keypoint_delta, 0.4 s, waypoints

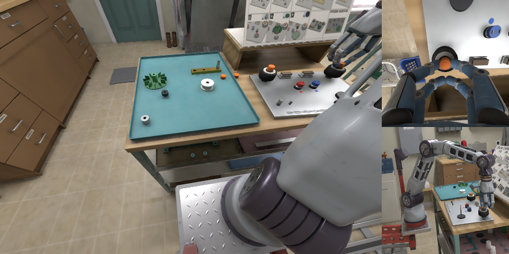R 559 247 486, 0 100 0, -100 -1 -8, 16, tips 18 -16 146, 18 16 146, -18 7 143, -18 -6 143. Base. Camera 317, 0 81 58, 100 0 0

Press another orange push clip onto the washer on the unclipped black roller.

R500496500485500499515500501t500508497i500487495m500497499r500502499 B500500500
